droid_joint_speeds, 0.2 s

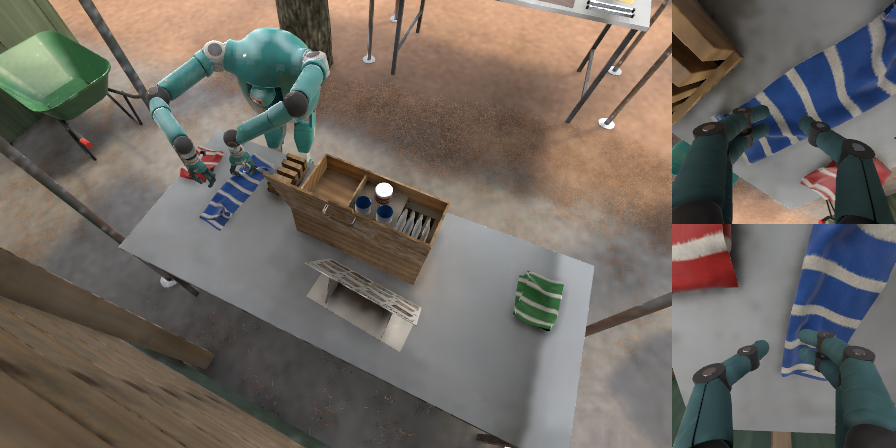R joints 93 56 -69 86 86 -84 -39, 571 -183 109, 3 4 -100, 1 100 4, 32, tips 0 -25 146, 12 24 146, -12 24 146. L joints 123 33 -105 88 -70 61 19, 486 -21 109, -2 -5 -100, 60 -80 3, 32, tips 0 25 146, 12 -24 146, -12 -24 147. Torso joints 424. Base. Camera 1354 647 1382, -47 -14 -87, -22 97 -3

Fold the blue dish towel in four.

[-0.05, 0.01, 0.00, 0.16, -0.02, 0.02, -0.58, 0.74, 0.000, 0.000, 0.000, 0.000, 0.000, 0.000, 0.000, 0.000, 0.000, -0.03, 0.00, -0.03, -0.07, 0.02, -0.03, 0.21, 0.75, 0.000, 0.000, 0.000, 0.000, 0.000, 0.000, 0.000, 0.000, 0.000, 0.000, 0.000, 0.000, 0.00]
